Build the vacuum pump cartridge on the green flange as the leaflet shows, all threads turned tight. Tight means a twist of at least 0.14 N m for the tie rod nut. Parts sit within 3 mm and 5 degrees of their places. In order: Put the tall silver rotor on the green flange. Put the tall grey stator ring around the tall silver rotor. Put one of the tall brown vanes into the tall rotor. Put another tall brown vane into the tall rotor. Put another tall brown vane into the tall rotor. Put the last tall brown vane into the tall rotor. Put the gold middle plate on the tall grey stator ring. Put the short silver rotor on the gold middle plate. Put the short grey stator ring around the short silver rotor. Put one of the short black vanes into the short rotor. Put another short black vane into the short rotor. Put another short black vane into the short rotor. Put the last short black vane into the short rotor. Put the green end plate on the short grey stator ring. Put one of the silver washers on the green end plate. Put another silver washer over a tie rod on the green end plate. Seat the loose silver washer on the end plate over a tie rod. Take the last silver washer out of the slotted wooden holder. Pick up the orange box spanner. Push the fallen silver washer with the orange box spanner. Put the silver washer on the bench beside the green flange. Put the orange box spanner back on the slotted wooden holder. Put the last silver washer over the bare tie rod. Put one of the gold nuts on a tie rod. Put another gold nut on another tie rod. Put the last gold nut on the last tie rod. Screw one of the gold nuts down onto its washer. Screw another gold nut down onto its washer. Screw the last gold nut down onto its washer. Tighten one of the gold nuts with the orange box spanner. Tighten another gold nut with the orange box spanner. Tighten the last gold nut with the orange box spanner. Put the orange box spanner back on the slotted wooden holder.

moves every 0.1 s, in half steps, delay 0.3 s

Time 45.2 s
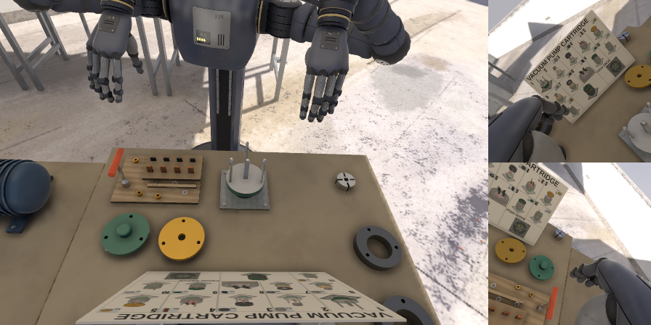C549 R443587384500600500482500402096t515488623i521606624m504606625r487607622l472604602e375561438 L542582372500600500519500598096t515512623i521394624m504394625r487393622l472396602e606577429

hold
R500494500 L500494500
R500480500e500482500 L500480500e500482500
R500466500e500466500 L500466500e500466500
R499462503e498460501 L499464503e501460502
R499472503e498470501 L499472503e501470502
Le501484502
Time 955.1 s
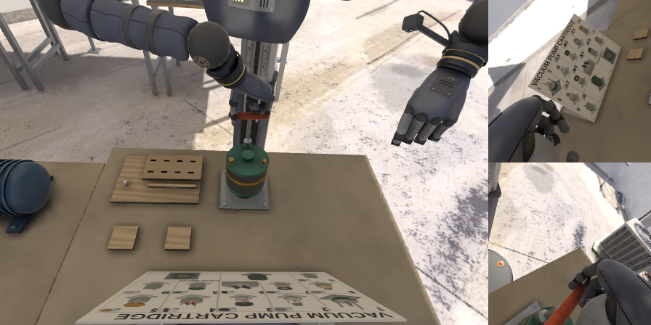C549 R512602379500600500594500535041t514508625i515586626m506544574r490540566l479539560e416549396 L584586347499600500562501578015t517474606i517432608m507456574r490460566l479461559e649526427

R501500502500562500500t503505500i500496500m500500497r500500497l501501497
R500498500500562500500t503502500i499500500m500500497r500500497
R500498500500554500500t504501500i499501500m500500497r500500497l500500498
R500498500500544500500t505500501i498501500r500501498l500500499
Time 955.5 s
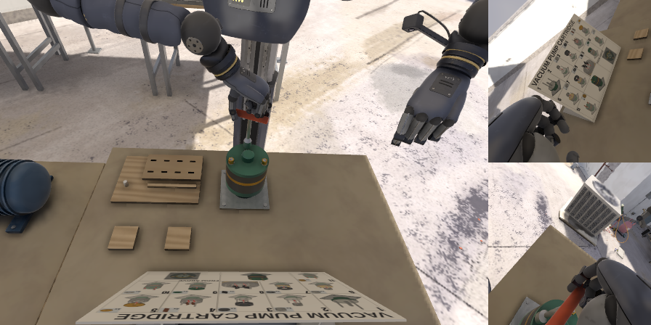C549 R512602379500600500599500490035t511512624i516580626m506544571r490540563l479539557e411545399 L584586346499600500562501578015t517474606i517432608m507456574r490460566l479461559e649526427

R500498500500526500500t506499501i499501500m500501500r500501500
R500500500500512500500i498502500m500500502r500501502l500500501
Rr500500502l500500502
Rt507499500m500499502r500500502
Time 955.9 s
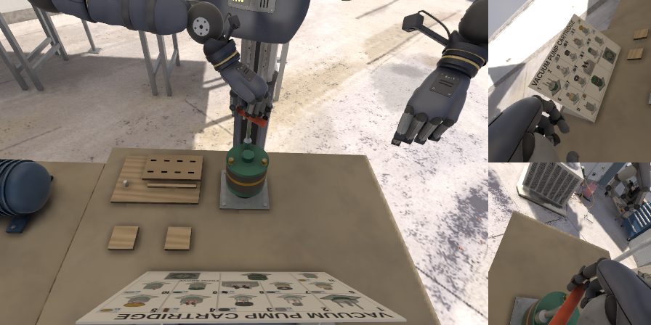C549 R513602379500600500590500456037t509511624i517581626m506544568r490541560l479540555e411546399 L584586347499600499562501578015t517474606i517432608m507456574r490460566l479461559e649526427

R500498500500502500500m500500502l500500502
Ri498502499r500500502
R499500498500504500500
R500500500500518500500m500500501
R500498500500532500500
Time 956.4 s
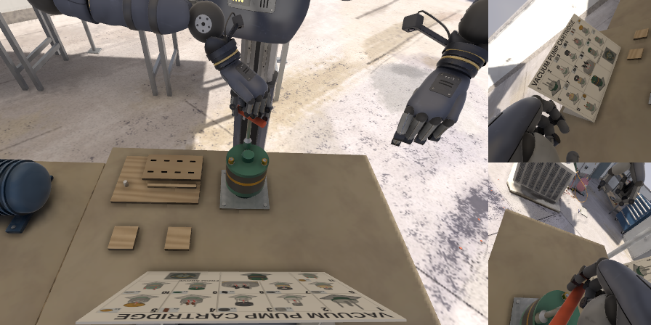C549 R513602379500600500589500455037t509510624i517582626m506544571r490541563l478540557e411546399 L584586346499600500562501578015t517474606i517432608m507456574r490460566l479461559e649526427

R500500500500544500500m500500501l501499501
R502500499500552500500
R502498499500556500500t507499501e528518484
R500498500498558501500
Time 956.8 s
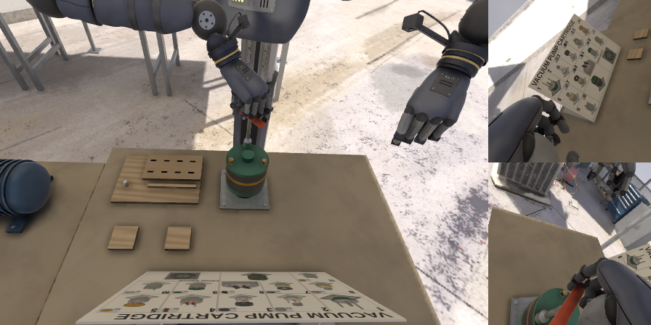C549 R513602379500600500579500439037t508510624i517582625m506544572r490541564l479540558e412549399 L584586347499600499562501578015t517474606i517432608m507456574r490460566l479461559e649526427

R500498500498550501500
R499498498500540500500
R499498498500526500500
hold
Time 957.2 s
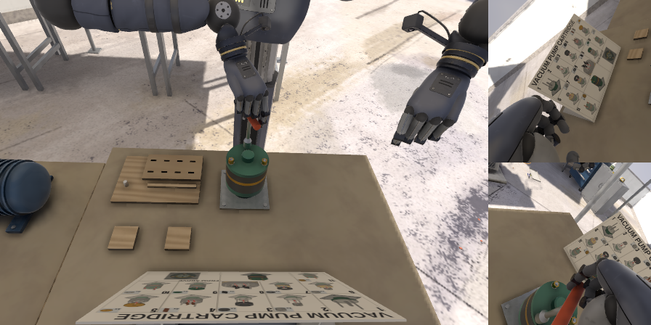C549 R513602379500600500548500412038t505510624i519582625m506544573r490541564l479539559e419553395 L584586347499600499562501578015t517474606i517432608m507456574r490460566l479461559e649526427

hold
R498500501500490500500i498503500
R500500500500476500500t510495502i498507501m500500501r500499501
R500498500500472500500t508486501i498516500l500500501e477484509
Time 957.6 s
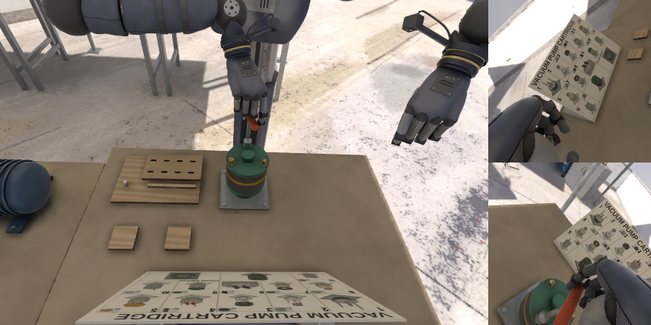C549 R513602379500600500543500410038t504510624i519582626m506544573r490541564l479539559e421554394 L584586347499600499562501578015t517474606i517432608m507456574r490460566l479461559e649526427

R499500503500474500500t506481499i497519498m500500501r500500501
R499500503499480498500t504483497i498515497m500500501
R500500500500488500500t502490498i499508498
R500500500500496500500t501496499
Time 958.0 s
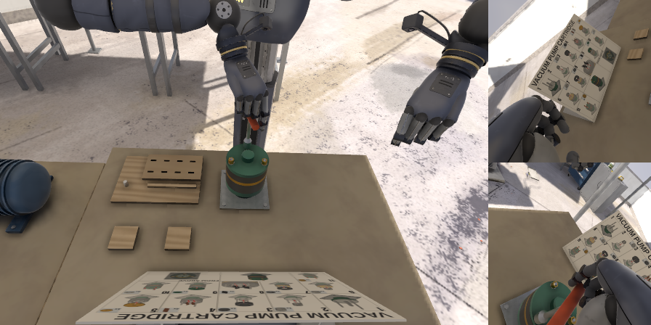C549 R513602379500600500562500421063t514494624i516600625m506544574r490540565l479539559e417551396 L584586346499600499562501578015t517474606i517432608m507456574r490460566l479461559e649526427

R500500500500504500500
R500500500500508500500
R500500500500508500500
R500500500500508500500
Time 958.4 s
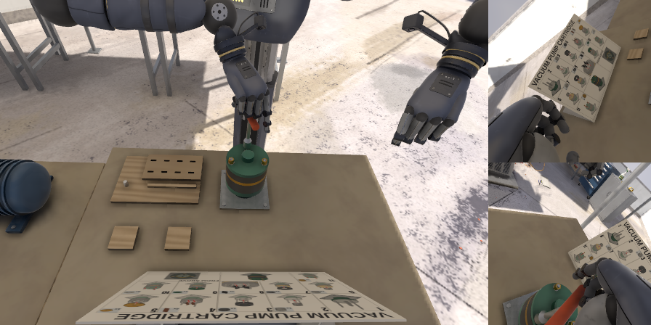C549 R513602379500600500564500423072t515488623i515606624m506544574r490540566l479539560e416551397 L584586347499600500562501578015t517474606i517432608m507456574r490460566l479461559e649526427

R501500502500510500500
R501500502500512500500
R500500500500514500500
R500500500500518500500
